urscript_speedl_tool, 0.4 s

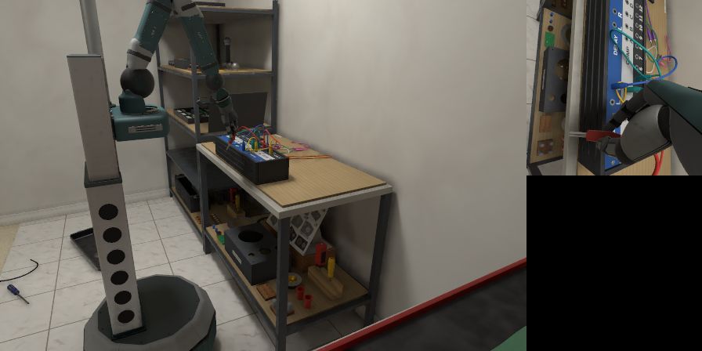R -126 355 1421, 19 89 -41, 36 33 87, 1, tips 17 35 124, 19 57 126, 6 45 63. Base. Camera 1339, 0 35 94, 100 0 0

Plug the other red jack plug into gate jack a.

speedl(in_tool([-0.124, 0.080, -0.074, -0.39, -0.35, 0.27]), a=5)
rq_move(255)
set_thumb([0.004, 0.000, 0.000])
set_index([0.000, 0.000, 0.000])
set_middle([0.000, 0.000, 0.000])
set_base([0.000, 0.000, 0.000])
